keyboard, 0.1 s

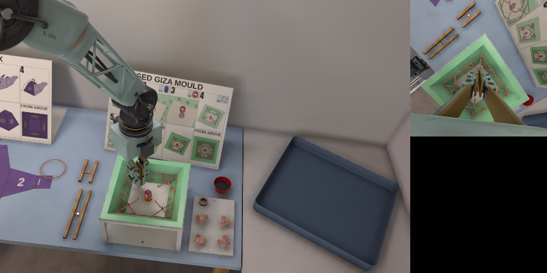R -106 995 716, 1 100 0, 76 0 65, 2. Camera 1126, 7 73 67, 99 -10 0

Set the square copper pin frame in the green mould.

> z15
